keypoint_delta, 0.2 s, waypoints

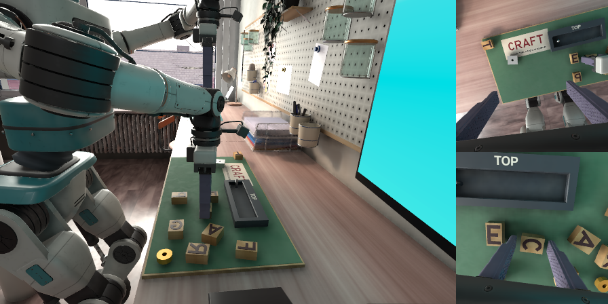R -44 334 552, -1 100 0, 3 0 -100, 58. L -60 58 805, 0 100 0, 4 0 -100, 128. Base. Camera 1104, 1 32 95, 100 -4 0

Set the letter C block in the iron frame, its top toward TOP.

R500501500502499476500499524
